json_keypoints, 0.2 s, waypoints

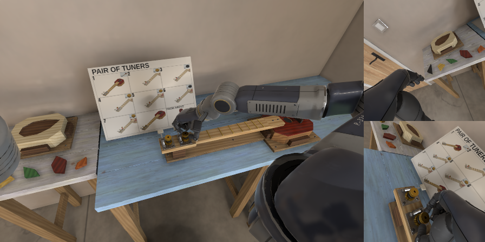R 455 -282 898, 0 0 -100, 92 39 0, 13, tips 17 27 107, 18 67 108, 6 44 74, -10 41 66, -21 40 59. L 424 389 1068, 0 0 -100, -100 0 0, 96, tips 15 12 123, 21 -106 124, 4 -106 125, -13 -107 122, -28 -104 102. Base. Camera 103 -44 1371, 62 -39 -68, -53 -85 0
{"right": {"points": [455.5, -281.8, 1018.3, 439.7, -288.4, 898.3, 470.4, -275.4, 898.2], "thumb": [17.1, 26.8, 106.5], "index": [17.5, 66.6, 108.1], "middle": [6.5, 43.6, 73.9], "ring": [-10.1, 40.7, 65.7], "little": [-21.3, 39.6, 59.5]}, "left": {"points": [423.8, 388.9, 1187.8, 365.5, 389.1, 1068.0, 481.5, 389.1, 1067.7], "thumb": [15.1, 12.0, 123.1], "index": [21.1, -105.7, 124.2], "middle": [4.0, -106.2, 125.3], "ring": [-12.5, -106.9, 121.6], "little": [-28.1, -104.4, 102.2]}, "base": [0.0, 0.0, 0.000]}

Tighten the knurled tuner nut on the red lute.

{"right": {"points": [456.2, -281.1, 1018.5, 445.1, -290.8, 898.5, 468.2, -272.6, 898.5], "thumb": [17.1, 28.4, 106.5], "index": [17.5, 61.6, 108.1], "middle": [6.5, 43.7, 73.7], "ring": [-10.1, 40.4, 65.0], "little": [-20.9, 39.6, 58.8]}, "left": {"points": [423.5, 388.6, 1188.0, 365.2, 388.8, 1068.2, 481.2, 388.8, 1067.9]}}
